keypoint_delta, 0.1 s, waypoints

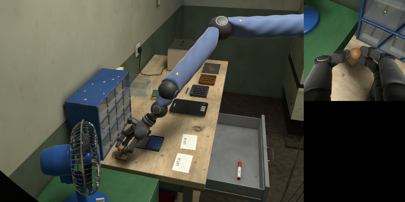R -145 873 1123, -66 74 -13, -18 1 98, 24, tips 0 -23 177, 15 25 178, -15 22 178. Camera 1835, 0 48 88, 100 1 0

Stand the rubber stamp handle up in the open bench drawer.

R500500501497500517503500481t500509497i500494499m500498499
